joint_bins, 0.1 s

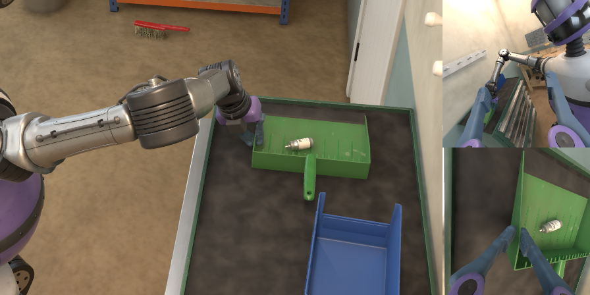R joints -45 133 30 106 -90 47 10, 553 -353 37, 41 -7 -91, 59 -74 32, 3. L joints 70 25 -15 101 -46 83 -30, 362 112 409, -40 -92 -7, -91 40 -13, 100. Torso joints 244. Camera -243 -1206 1106, 46 56 -69, 78 -62 2

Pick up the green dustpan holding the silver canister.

131 127 128 129 130 130 126 0 128 128 128 128 128 128 128 255 128
